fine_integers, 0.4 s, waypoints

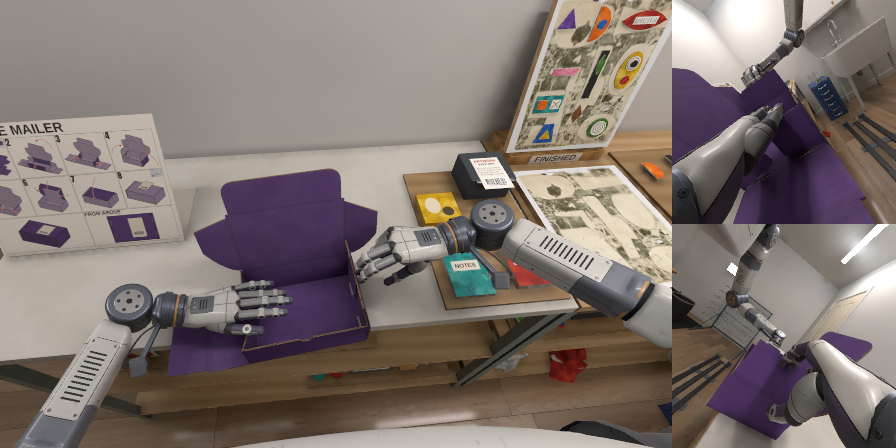R 404 -112 973, -7 63 -78, -8 77 63, 59, tips 15 10 125, 24 84 125, 6 84 125, -10 40 66, -22 39 59. L 374 139 858, -2 -50 -86, -8 86 -50, 30, tips 54 -104 75, 27 -144 97, 4 -154 102, -17 -142 101, -40 -124 84. Base. Head -6 52. Camera 124 -8 1503, 61 -6 -79, -10 -100 0
40383,-11199,97257,1498,-29198,-10366,5876,1518,995,12452,2369,8354,12510,632,8389,12536,-983,4046,6609,-2163,3932,5922,37444,13928,85750,1172,-29876,8071,2982,5400,-10377,7462,2694,-14354,9670,426,-15366,10156,-1709,-14247,10077,-3957,-12359,8405,0,0,0,-989,9062

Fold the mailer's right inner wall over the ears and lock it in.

40062,-7640,94315,1501,-29271,-10185,6078,1530,947,12456,2381,8408,12510,636,8614,12517,-987,4055,6656,-2138,3939,5962,37375,13896,85233,1186,-29873,8041,3188,5698,-10177,7664,2679,-14351,9654,427,-15303,10176,-1747,-14511,9685,-3952,-12238,8580,0,-3,2,-984,9061
